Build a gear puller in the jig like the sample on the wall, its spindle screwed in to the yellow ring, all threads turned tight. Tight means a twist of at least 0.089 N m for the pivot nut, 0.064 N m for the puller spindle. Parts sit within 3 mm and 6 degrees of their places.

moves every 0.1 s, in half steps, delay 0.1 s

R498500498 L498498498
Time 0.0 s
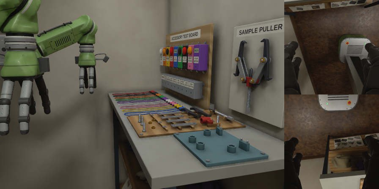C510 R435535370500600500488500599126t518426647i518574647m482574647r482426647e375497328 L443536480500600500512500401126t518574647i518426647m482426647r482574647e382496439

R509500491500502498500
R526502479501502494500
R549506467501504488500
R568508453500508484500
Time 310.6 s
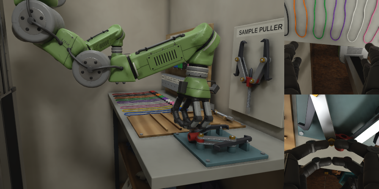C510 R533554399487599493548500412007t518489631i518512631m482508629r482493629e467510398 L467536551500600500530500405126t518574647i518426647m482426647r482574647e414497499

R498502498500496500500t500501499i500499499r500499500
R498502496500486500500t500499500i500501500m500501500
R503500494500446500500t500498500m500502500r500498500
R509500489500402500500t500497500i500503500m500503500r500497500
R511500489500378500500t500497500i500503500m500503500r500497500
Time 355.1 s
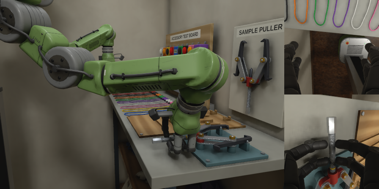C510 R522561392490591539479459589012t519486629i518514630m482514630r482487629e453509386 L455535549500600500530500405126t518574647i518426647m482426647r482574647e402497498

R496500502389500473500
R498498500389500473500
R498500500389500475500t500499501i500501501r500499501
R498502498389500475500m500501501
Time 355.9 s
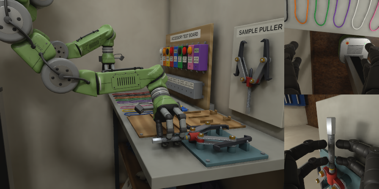C510 R522559390519561423486579559014t519485630i518515630m482515630r482485631e441514404 L455536549500600500530500405126t518574647i518426647m482426647r482574647e402497498

R498500496500500500500
hold
R498500498
Rt499503500i500498500m500497500r500503500
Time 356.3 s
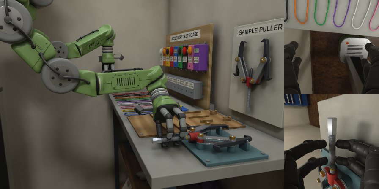C510 R522560389519561423486579559015t519484631i518515630m482515630r482485630e441514404 L454536549500600500530500405126t518574647i518426647m482426647r482574647e402497498

R498498500502500500500t499505500i500495500m500495500r500505500
R498498500506500501500t500501500i500499500m500499500r500501500
R498498498508500501500t500503498i500494497m500494497r500505497
R498500498517500504500t500507495i500487492m500487492r500512492
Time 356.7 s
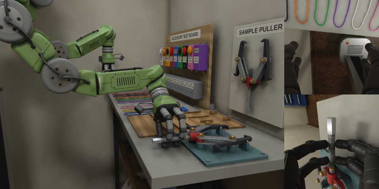C510 R522560390518564425485577562009t518487630i518513631m482513631r482488630e441514403 L454536549500600500530500405126t518574647i518426647m482426647r482574647e402497498

R498500496552502513500t500511493i500482488m500482488r500517489
R498498496591502521500i500485490m500485490r500515491
R498498498611500525500t500508495i500486491m500486491r500514492
R498498498615500527500t500507496i500487492m500487492r500512494
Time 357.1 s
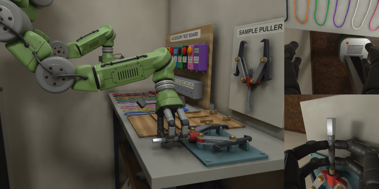C510 R522561391507595468478532592005t518490628i518511629m482511629r482490628e442513397 L454536549500600500530500405126t518574647i518426647m482426647r482574647e402497498

R500496498617500527500t500506496
R500496498617500527500t500506497i500488493m500488493r500511495
R500498498617500527500
R500496498609500525500t500505497i500489493m500489493r500510495
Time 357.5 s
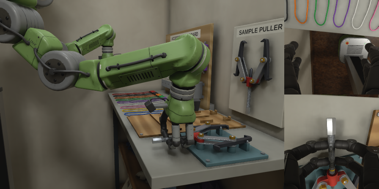C510 R521561393488587548479451585006t518489629i518511630m482511629r482489628e455509384 L454536549500600500530500405126t518574647i518426647m482426647r482574647e402497498

R500494496572502517500
Rr500509495
Rt500505497i500490493m500489493
hold
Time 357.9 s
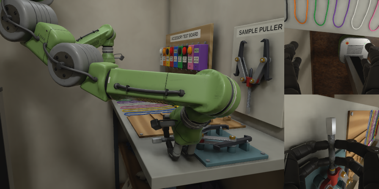C510 R521560394483566573485425565006t518489629i518511630m482511630r482489629e461506377 L455536549500600500530500405126t518574647i518426647m482426647r482574647e402497498

Rt500504498i500492495m500492495r500507497
R500496498498500500500t500501499i500497498m500497498r500503499
R500496498494500499500t500499500i500501500m500501500r500501500
R500496498486500497500t500499500i500501500m500501500r500499500
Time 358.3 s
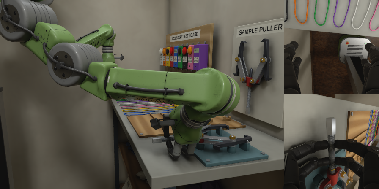C510 R521560394483568572484426566008t518488629i518512630m482512630r482488629e461506378 L454536549500600500530500405126t518574647i518426647m482426647r482574647e402497498

R498498498471498493500t500498500i500501500m500501500r500499500
R496502502439498488500i500501500m500501500r500499499
R494502503408500481500m500501499
R494500505391500475500i500500499
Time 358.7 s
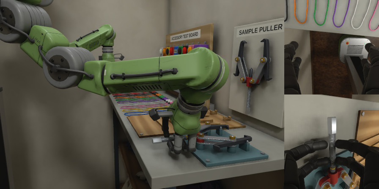C510 R522561392490591540479459589012t518486629i518514630m482514630r482487629e453509386 L455535549500600500530500405126t518574647i518426647m482426647r482574647e402497498

R496500502387500473500
R498500500389500473500
R500500498389500475500
R500502498387500475500i500501500
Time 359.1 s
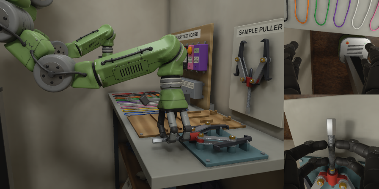C510 R522561390508593463479538590012t518486629i518514629m482514629r482487629e442513398 L454536549500600500530500405126t518574647i518426647m482426647r482574647e402497498

R500500500393498474500
R500498502432496483500
R498496500473498493500t500499501i500501501m500501501r500499501
R498498496r500499501
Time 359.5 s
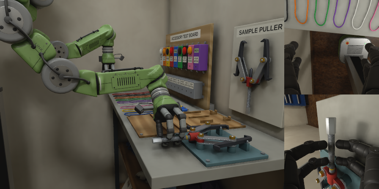C510 R523559390519561423486579559013t518486629i518515630m482514630r482486629e442514404 L455536549500600500530500405126t518574647i518426647m482426647r482574647e402497498

Rr500498501
Rt500503501i500498501m500498501r500501501
R498500500502500500500t500505501i500495501m500496501r500504501
R498500500504500502500i500495500m500495500
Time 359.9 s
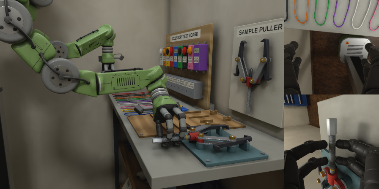C510 R522560389519562423486579560010t518488631i518514631m482514631r482487630e441514404 L454536549500600500530500405126t518574647i518426647m482426647r482574647e402497498

R500498498508500501500t500502498i500495497m500495497r500504498
R500498498518500504500t500505495i500490493m500490493r500509494
R498500496554502513500t500507494i500488491m500488491r500511492
R498498498591502521500t500506496i500489493m500489493
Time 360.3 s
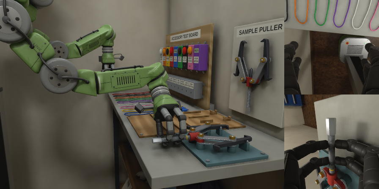C510 R522560390515575435483566573006t518489629i518511630m482511629r482489629e441514401 L454536549500600500530500405126t518574647i518426647m482426647r482574647e402497498

R498496498611500525500r500510495
R498496500615500527500m500489494r500510495
R500496500615500527500
R500496498615500527500
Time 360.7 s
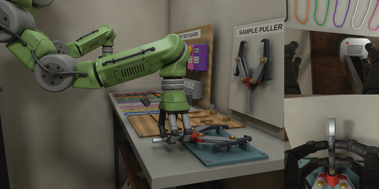C510 R522561392497600509477491597006t518489629i518511630m482511629r482489629e447511392 L454536549500600500530500405126t518574647i518426647m482426647r482574647e402497498

R500496498615500527500
R500496498609500525500
R500494496572502515500
R500494496529502505500m500490494r500509496
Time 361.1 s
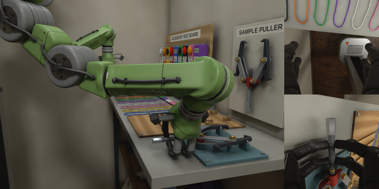C510 R521560394483568571484427566006t518489629i518512630m482512630r482489629e461506378 L455536549500600500530500405126t518574647i518426647m482426647r482574647e402497498

hold
Rr500508496
Rt500504498i500493496m500493496r500506497
R500496498496500500500t500501500i500497499m500497499r500502499
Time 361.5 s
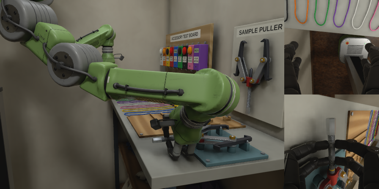C510 R521560394483567573484425565006t518489629i518512630m482511630r482489629e461506377 L454536549500600500530500405126t518574647i518426647m482426647r482574647e402497498

R500498498494500501500t500499500i500501500m500501500r500500499
R498498498486500497500r500499500
R498498500471500495500t500498499i500502499m500502499r500499499
R496502502439498488500r500498499
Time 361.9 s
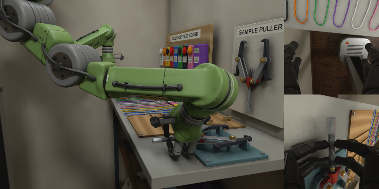C510 R522560393485574566483433572010t518487629i518513630m482513630r482487629e459507379 L455535549500600500530500405126t518574647i518426647m482426647r482574647e402497498

R496502502408498481500r500499500
R494500505391500475500
R496500502387500473500
R498500500387500473500
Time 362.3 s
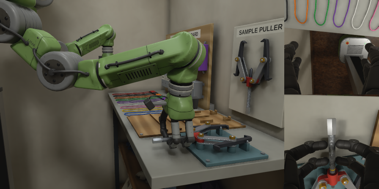C510 R522561392500600501477499597012t518486629i518515630m482515630r482486629e446511393 L454536549500600500530500405126t518574647i518426647m482426647r482574647e402497498

R500500500389500475500t500499501r500499501
R498500500389500475500i500501500m500501500
R498500500395498476500t500499501m500501501
R500498500432498483500i500501501r500499501
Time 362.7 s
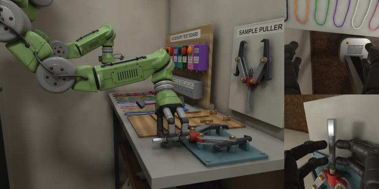C510 R522560390516571431483571569014t518485630i518515630m482515630r482486630e441514402 L454536549500600500530500405126t518574647i518426647m482426647r482574647e402497498

R500498500r500499500
R498498498496500498500r500499500
hold
hold
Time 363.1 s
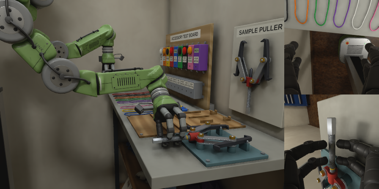C510 R522559390519561423486579560015t518485630i518516631m482516631r482485630e441514404 L454536549500600500530500405126t518574647i518426647m482426647r482574647e402497498

hold
R500500498
Rt500505500i500495500m500495500r500505500
R498500498502500500500
R498498498506500501500t501500500i500499499m500499499r500501500
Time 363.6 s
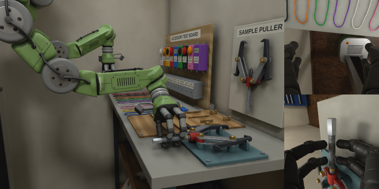C510 R522560390519562423486579560010t518488630i518514631m482514631r482487631e441515403 L454536549500600500530500405126t518574647i518426647m482426647r482574647e402497498

R498498498510500501500t500502498i500494496m500494496r500505497
R498500498533500509500t500507495i500488492m500488492r500511493
R498500496572500519500t500510493i500483489m500483489r500516489
R498498498603502524500m500485491r500515491
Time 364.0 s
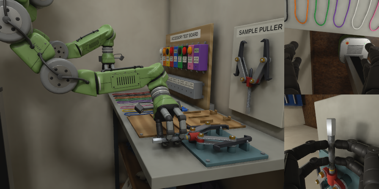C510 R522560390515574435482567572006t518489629i518511629m482511629r482489629e441514400 L454536549500600500530500405126t518574647i518426647m482426647r482574647e402497498

R498496500615502527500t500508496i500486492m500486492r500513493
R498496500617500527500t500507496
R498496498617500527500i500487493m500487493r500512494
R500496498617500527500t500506496i500488493m500488493r500511494
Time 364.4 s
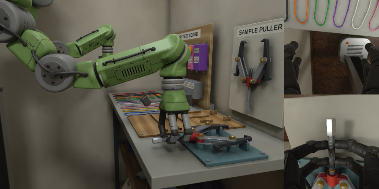C510 R522561392497600509477491597005t518490629i518511629m482511629r482489628e449510390 L454536549500600500530500405126t518574647i518426647m482426647r482574647e402497498

R500496498617500527500t500506497r500511495
R500494496592502519500i500489493m500489493r500510495
R500494496547502509500t500505497
Rm500489494r500509495
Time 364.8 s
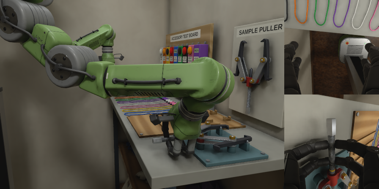C510 R521560394483568571484427566006t518489629i518511630m482511630r482489629e461506377 L454536549500600500530500405126t518574647i518426647m482426647r482574647e402497498

R498494498500500500500t500505497
Ri500490494m500490494e508486495
Rr500509495
hold
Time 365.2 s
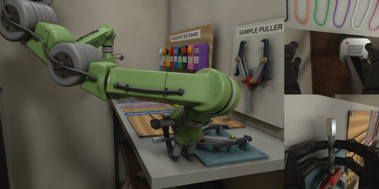C510 R521560394483567573484425565006t518489629i518511630m482511630r482489629e462505377 L454536549500600500530500405126t518574647i518426647m482426647r482574647e402497498

hold
R500496496496500500500t500502499i500495497m500495497r500505498
R500496496494500499500t500499500i500499500m500499500r500501500
R500496498486500497500i500501500m500501500r500499500
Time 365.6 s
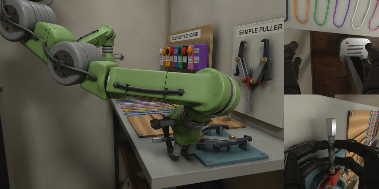C510 R521560394483567572484426565007t518489629i518512630m482512630r482489630e461505377 L454536549500600500530500405126t518574647i518426647m482426647r482574647e402497498

R498498498471500495500t500499499i500501499m500501499r500499499
R498502500439498488500t500498499i500502499m500502499r500498499
R496502502408498479500
R494500503391500475500t500499500r500499500
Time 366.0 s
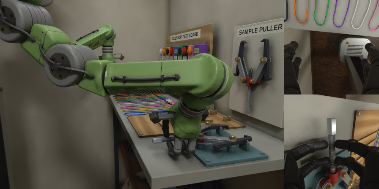C510 R522560392488587548480450584012t518486629i518514630m482514630r482487629e453508386 L455535549500600500530500405126t518574647i518426647m482426647r482574647e402497498

R496500502387500473500
R498498502389500473500
R500500500389500473500t500500501
R500500498389500475500t500499502i500501501m500501501r500499501
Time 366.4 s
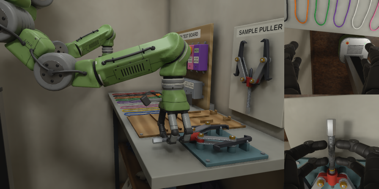C510 R522560391507596472478529593013t518486629i518515630m482515630r482486629e442512398 L454536549500600500530500405126t518574647i518426647m482426647r482574647e402497498

R498500498395498476500
R500498500430498483500
hold
R498498498
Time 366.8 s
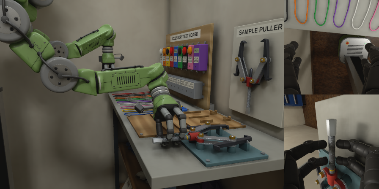C510 R523559390519561423486579560014t518485631i518515631m482515631r482485630e442514404 L455536549500600500530500405126t518574647i518426647m482426647r482574647e402497498

hold
hold
hold
hold
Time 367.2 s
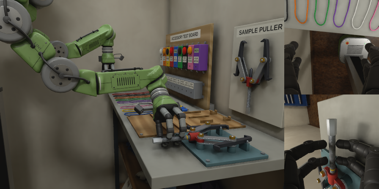C510 R522559389519561423486579560014t518485631i518515631m482515631r482485630e442514404 L454536549500600500530500405126t518574647i518426647m482426647r482574647e402497498

R500502498
hold
R498500498
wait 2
R498498498502500500500t500505500i500495500m500495500r500504501
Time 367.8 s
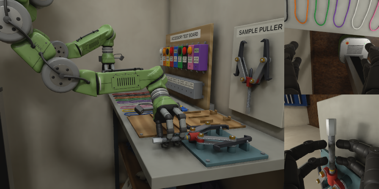C510 R522560389519561423486579560014t518485631i518515631m482515631r482485630e442514404 L454536549500600500530500405126t518574647i518426647m482426647r482574647e402497498

R498498498504500500500t500505497i500493496m500493496r500507497
R498500500508500501500t500502500i500498500m500498500r500501500
R500498498517500504500t500500499i500497499m500497499r500502499
R498498498552500513500t500505498i500491496m500491496r500509496
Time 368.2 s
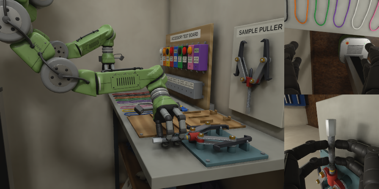C510 R522560389518565426485576563009t518488630i518513630m482513630r482487630e441514403 L454536549500600500530500405126t518574647i518426647m482426647r482574647e402497498

R498500498591502521500t500510494i500484490m500484490r500516491
R498498498611500527500t500511494i500483489m500483489r500517490
R500496498615500527500t500509495i500486491m500486491r500515491
R500496498615500527500t500507496i500487493m500487493r500513493
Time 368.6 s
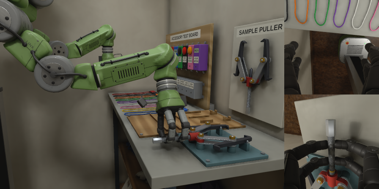C510 R522561391504598478477522595005t518490629i518511629m482511629r482490629e444511395 L454536549500600500530500405126t518574647i518426647m482426647r482574647e402497498

R500496498617500527500t500506496i500489493m500489494r500511494
R500496498617500527500t500505497i500490494m500490495r500510495
R500496496609502525500i500491494m500491495r500509495
R502494496570502515500t500504498i500491496r500508496
